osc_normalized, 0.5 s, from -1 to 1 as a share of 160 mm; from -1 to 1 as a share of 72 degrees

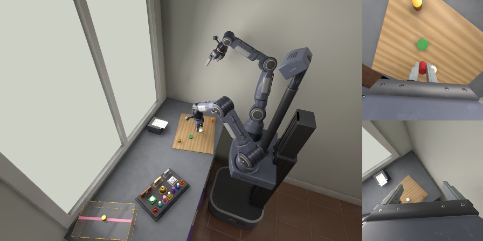R 463 -323 512, 41 -23 -88, -49 -87 0, 105. L 460 -37 85, 0 0 -100, 58 -82 0, 18. Base. Camera 211 963 1169, 26 -67 -70, -93 -36 0

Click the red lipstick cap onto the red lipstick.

[-0.001, 0.003, 0.001, 0.000, 0.000, 0.000, -0.90, 0.041, 0.642, 0.275, 0.000, 0.000, 0.000, 1.00, 0.000, 0.000, 0.000]
